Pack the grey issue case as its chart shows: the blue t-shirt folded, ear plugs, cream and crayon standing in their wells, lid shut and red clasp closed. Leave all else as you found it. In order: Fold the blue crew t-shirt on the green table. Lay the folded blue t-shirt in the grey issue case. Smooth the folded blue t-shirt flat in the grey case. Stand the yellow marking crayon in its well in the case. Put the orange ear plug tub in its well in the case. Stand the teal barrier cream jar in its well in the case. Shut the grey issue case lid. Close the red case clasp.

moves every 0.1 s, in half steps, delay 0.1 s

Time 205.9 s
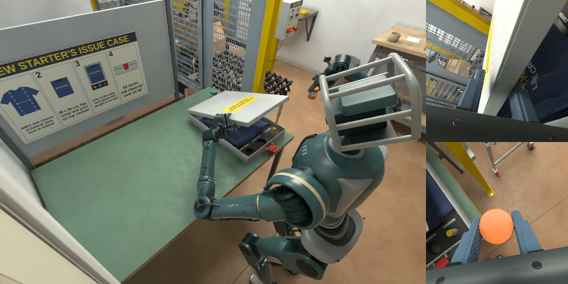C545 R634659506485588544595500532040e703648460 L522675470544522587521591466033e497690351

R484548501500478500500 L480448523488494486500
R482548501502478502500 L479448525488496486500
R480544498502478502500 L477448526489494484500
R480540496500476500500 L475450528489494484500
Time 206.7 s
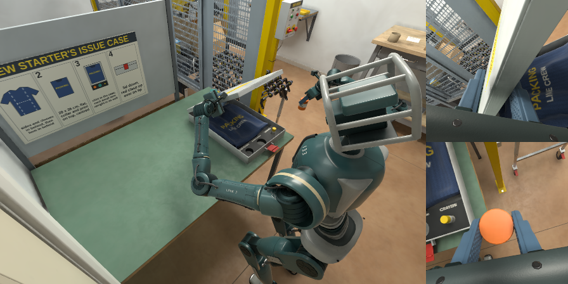C545 R626677505471588537579500561040e707649455 L512653481543527586545576453033e494674366

R475516489500492500500 L474466530488494488500e503452531
R476514488500494500500 L475468528490494490500
R474514485500494500500 L475470526490496490500
R471514483500494500500 L477474524492496490500
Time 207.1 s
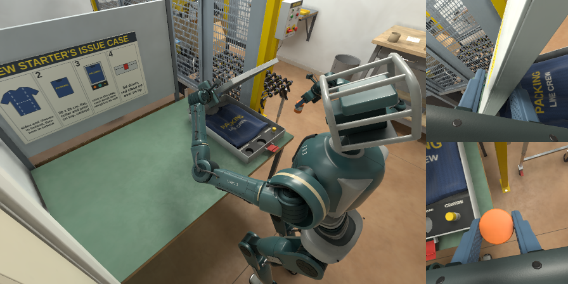C545 R620680503469588536575500566040e705648457 L506645487543531585553568449033e495664373

R469512480500494500500 L480478523494496491500
R467510480500494500500 L482484519493498493500
R465510479500494500500 L490490510
R466510476500494500500 L495498503
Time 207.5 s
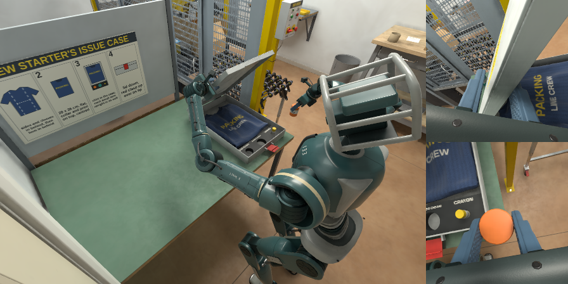C545 R613683498468588534572500569040e703648461 L502641491543533584558562446033e498656380

R464508473500494500500
R462508473500494502500
R460508473500494502500
R460508473500494500500
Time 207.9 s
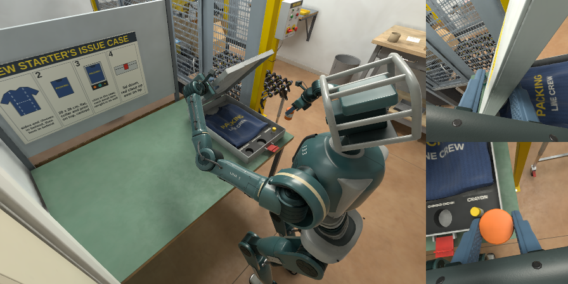C545 R605685492466588533569500572040e698647466 L502640491543533584558562446033e498656380

R459508470500494500500
R459506470500494500500
R459506470500494500500
R457508468500494500500e458490529
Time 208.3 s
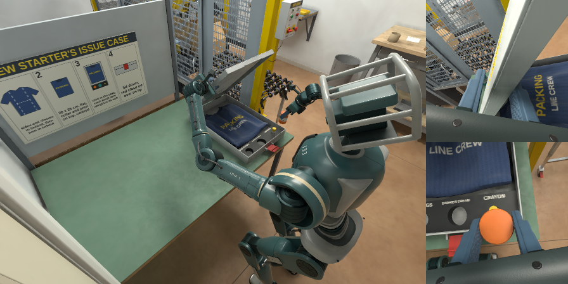C545 R596687486464588531566500575040e691646473 L502641491543533584558562446033e498656380

R457508468500494500500e454490528
R457506468500494500500e452490528
R459506468500494500500
R459506468500494500500
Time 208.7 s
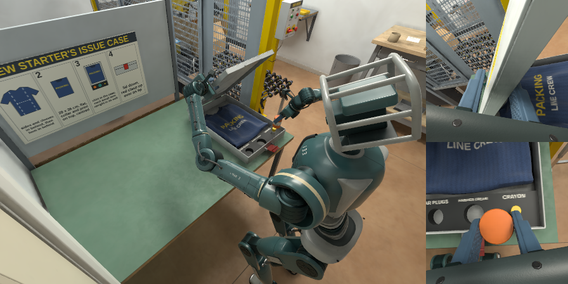C545 R587688479463588529562500578040e681644479 L502641491543533584558562446033e498656380

R457508468500492500500
R457508468500492502500
R459508470500494502500
R459510470500494500500
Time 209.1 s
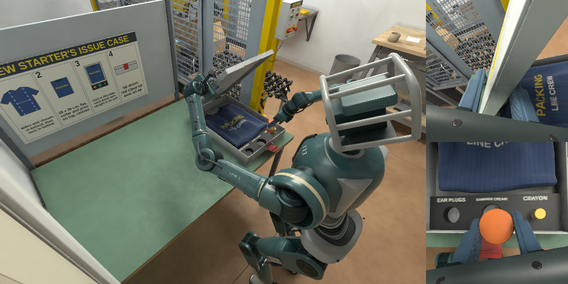C545 R578690472461588527558500582040e669643484 L502641491543533584558562446033e498656380

R461510471500494500500
R463512471500494500500
R462512473500494500500e446498508
R462512475500494500500e448498507
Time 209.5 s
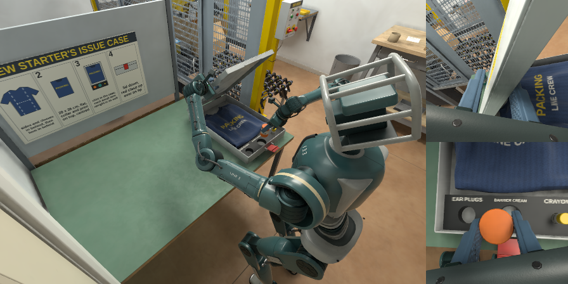C545 R569693465461588526554500584040e657644488 L502641491543533584558562446033e498656380

R462512475e446498505
R462514475
R462514477
R462516477
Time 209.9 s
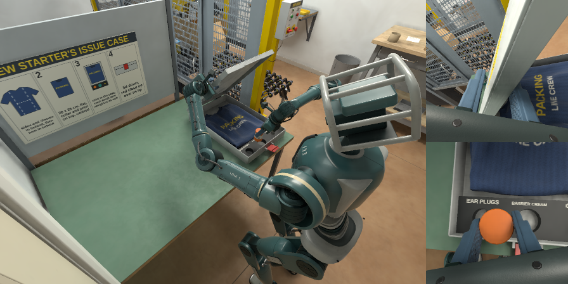C545 R560696460460588525552500585040e645644489 L502641491543533584558562446033e498656380

R463518477
R469520478
R477526482
R482530485
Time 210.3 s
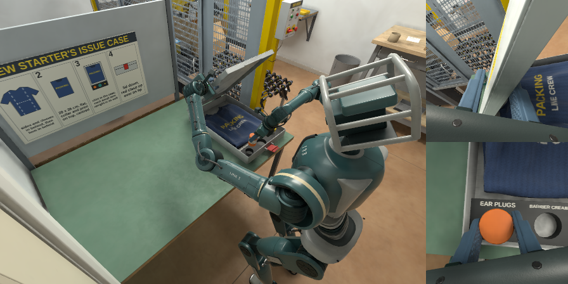C545 R553700455460588525552500585040e633646489 L502641491543533584558562446033e498656380

R488528490
R493524493
hold
R500504500
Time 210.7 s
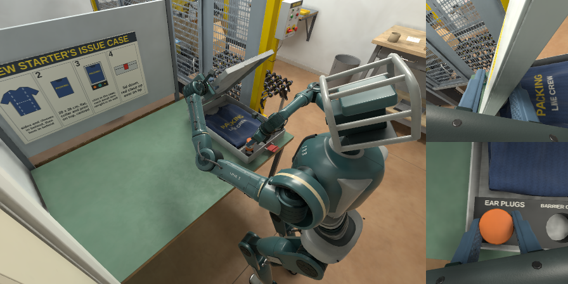C545 R551706453460588525552500585040e629650488 L502641491543533584558562446033e498656380

R500500500
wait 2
R502502502
R504506503
R506508503
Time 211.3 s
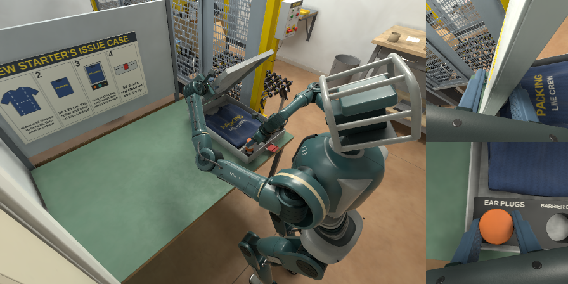C545 R551706454460588525552500585040e629650488 L502641491543533584558562446033e498656380

R504510503
R502512500
R500512500
R500510500
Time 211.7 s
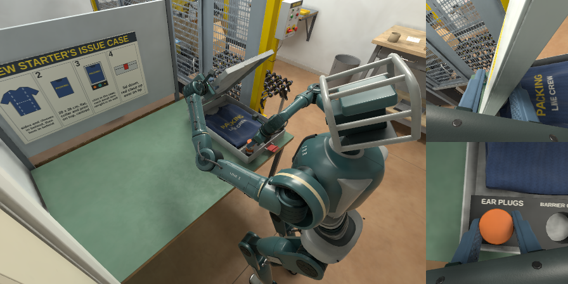C545 R552709454460588525552500585040e630651488 L502641491543533584558562446033e498656380

R500510500
R500512500e498498500
R500512500
R500510500
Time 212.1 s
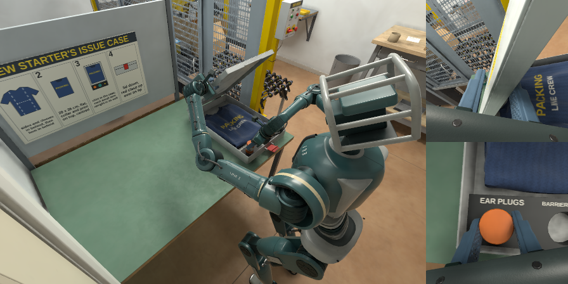C545 R551711454460588525552500585040e629652488 L502641491543533584558562446033e498656380

R500512500
R500512500
R500510500
R500510500
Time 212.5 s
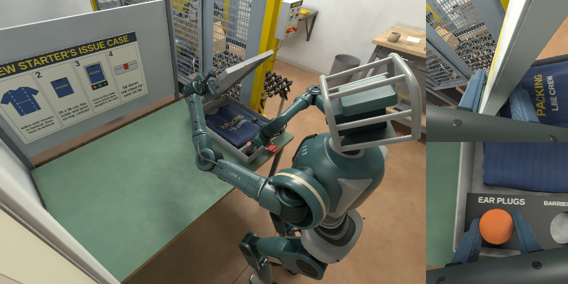C545 R552714454460588525552500585040e629653488 L502641491543533584558562446033e498656380

R500510500
R500510500
R500512498
R500512500
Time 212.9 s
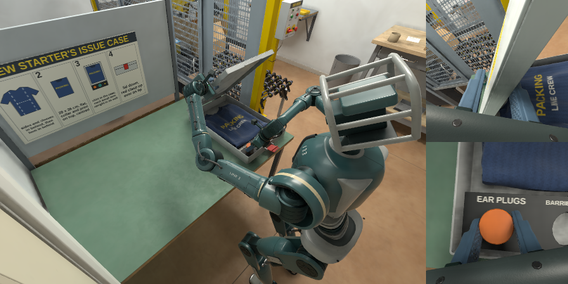C545 R552716454460588525552500585040e629654488 L502641491543533584558562446033e498656380

R500510500
R500500500 L500500500
hold
hold
hold
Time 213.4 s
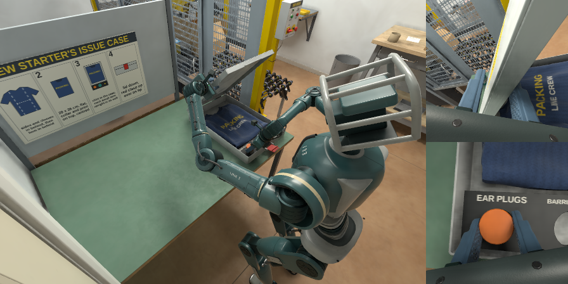C545 R552717454460588525552500585040e629655488 L502641491543533584558562446033e498656380

hold
hold
R500500502500500500515
R500500502500500500508
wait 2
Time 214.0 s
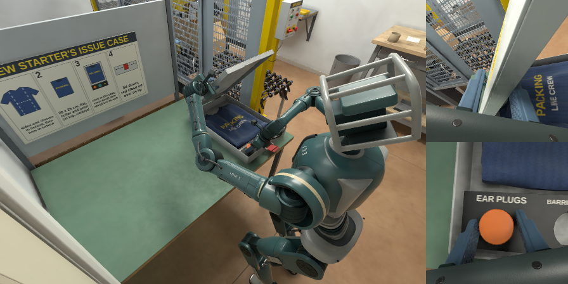C545 R552717454460588524552500585048e629655488 L502641491543533584558562446033e498656380

R500500500500500500507
hold
hold
hold
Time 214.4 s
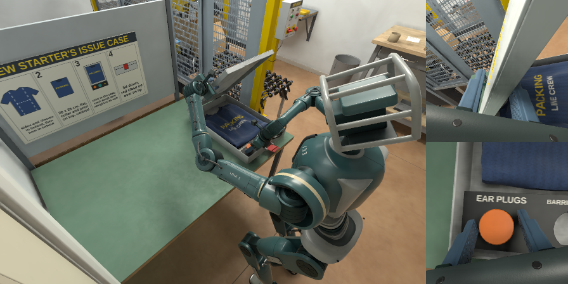C545 R552717454460588524552500585055e629655488 L502641491543533584558562446033e498656380

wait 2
R500496500
R500484500
R500470500
R500458500
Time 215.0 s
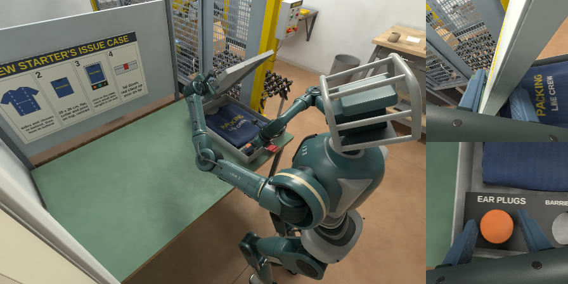C545 R552714454460588525552500585055e629654488 L502641491543533584558562446033e498656380

R502452500
R504454503
R509458506
R520462514
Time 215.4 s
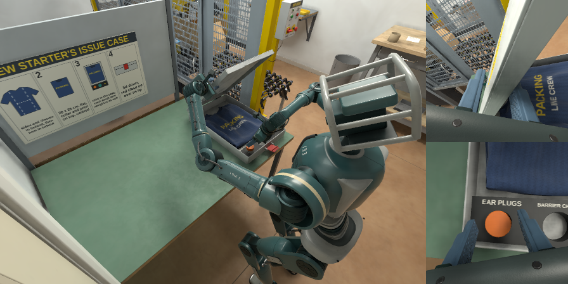C545 R552704454460588525552500585055e631650488 L502641491543533584558562446033e498656380

R531466522e544476504
R540470527e560476505
R546472529
R545474531500502500500
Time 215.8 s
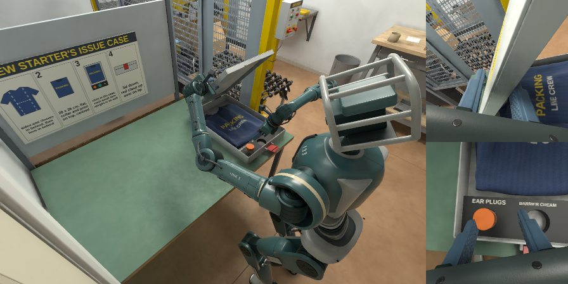C545 R560697459460588525552500585055e640645489 L502641491543533584558562446033e498656380

R543478530500504500500
R542480528500506498500
R541482530498508498503
R541486530498510498500
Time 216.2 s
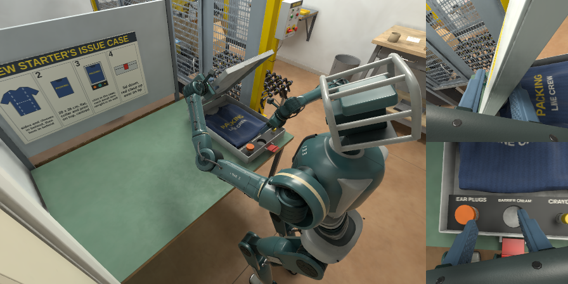C545 R569692465461588526555500583055e654643488 L502641491543533584558562446033e498656380

R541486530500510500504
R541486532500508500500
R543488532498508498500
R545488534498510498500
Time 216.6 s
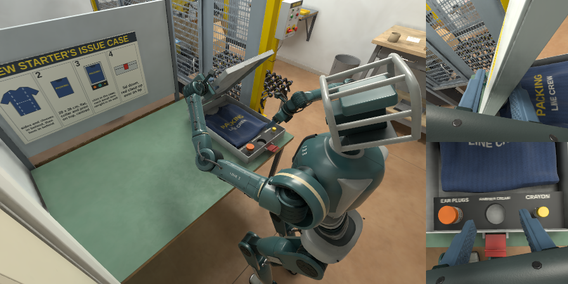C545 R579689472463589528561500579060e666643485 L502641491543533584558562446033e498656380

R545488534500510498504
R545490532500510498500
R545492532498510500500
R545490534498510500500
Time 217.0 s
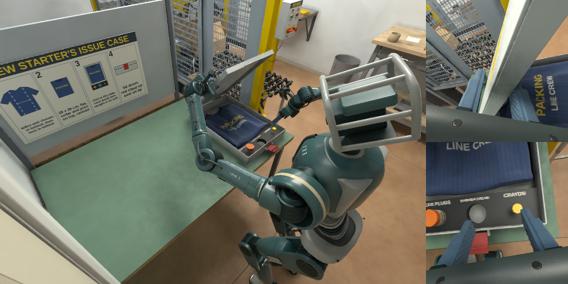C545 R589686479466589530567500575064e678644481 L502641491543533584558562446033e498656380

R545490534500508498505
R545490532500508498500
R545490532498510500500
R545490532498510500500
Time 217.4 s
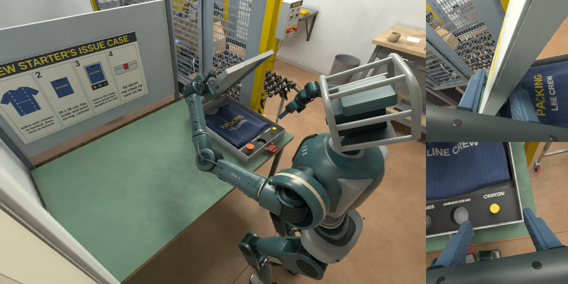C545 R599684487469590531571500570069e688645474 L502641491543533584558562446033e498656380

R543490530500510498504
R543488530500510498500
R543488530498510500500
R544486528498510500500
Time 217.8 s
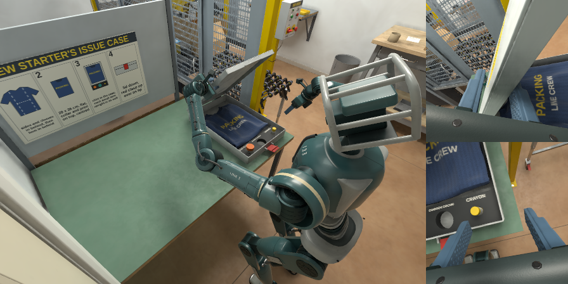C545 R608681494472590533577500564073e696646468 L502641491543533584558562446033e498656380

R544486526500508498505
R542484526500508498500
R542482524498512498500
R542482524498516500500
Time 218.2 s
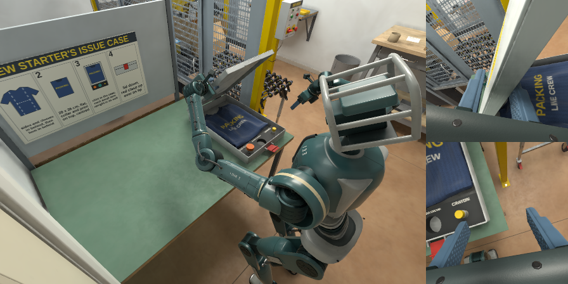C545 R618678499475590534581500559078e701647463 L502641491543533584558562446033e498656380

R543480520498520500504e510510488 L502502498e498500500
R543476518498524498500 L508508491504500503500
R546474516498524498503 L513516484507500505500
R547474512498524500500 L518520481507502507500
